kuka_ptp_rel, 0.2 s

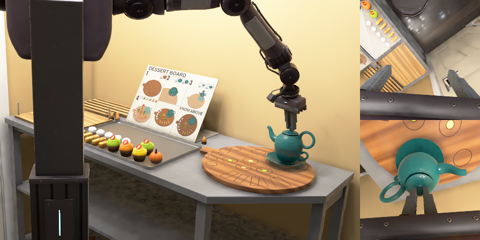R joints 38 99 -104 59 -18 25 138, 147 -817 175, 11 -22 -97, 89 46 0, 12. L joints 150 19 -138 83 -81 57 134, 513 189 591, 0 0 -100, 0 100 0, 110. Torso joints 909. Base. Camera -1384 -116 665, 94 -17 -29, -16 -99 5

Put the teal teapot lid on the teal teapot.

R: PTP_REL {A1 -0.10, A2 -0.77, A3 -0.94, A4 -0.58, A5 1.12, A6 0.06, A7 0.82}
R: GRIP(0.0)
